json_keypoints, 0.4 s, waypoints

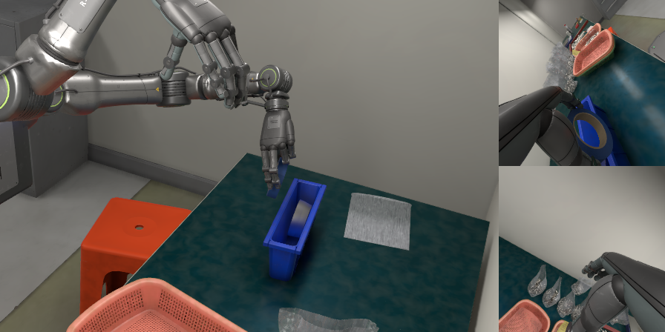R 707 21 735, 0 0 -100, 100 0 0, 114, tips 18 -13 147, 25 124 148, 5 125 149, -15 125 145, -33 123 122. L 596 610 238, 26 9 -96, -32 95 0, 103, tips 18 3 148, 28 -118 149, 8 -117 149, -12 -51 67, -26 -49 61. Camera 1217 -813 1170, -38 77 -51, 87 49 8
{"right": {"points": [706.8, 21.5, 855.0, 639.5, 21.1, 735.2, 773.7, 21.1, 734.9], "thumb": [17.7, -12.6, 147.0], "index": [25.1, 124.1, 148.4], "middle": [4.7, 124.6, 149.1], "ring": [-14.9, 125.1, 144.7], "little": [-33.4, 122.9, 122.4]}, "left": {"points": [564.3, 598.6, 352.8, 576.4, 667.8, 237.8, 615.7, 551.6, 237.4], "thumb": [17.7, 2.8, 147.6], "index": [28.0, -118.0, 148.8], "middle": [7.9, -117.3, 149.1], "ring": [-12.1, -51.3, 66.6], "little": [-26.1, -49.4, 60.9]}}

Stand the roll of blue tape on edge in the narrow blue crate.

{"right": {"points": [706.5, 21.1, 855.3, 639.3, 20.9, 735.4, 773.5, 21.0, 735.2]}, "left": {"points": [644.6, 542.8, 353.3, 667.1, 603.8, 238.9, 690.8, 498.6, 238.3], "thumb": [17.7, -10.4, 148.7], "index": [27.0, -111.0, 150.6], "middle": [7.6, -111.5, 149.0], "ring": [-12.4, -51.2, 66.8], "little": [-25.6, -49.4, 61.1]}}
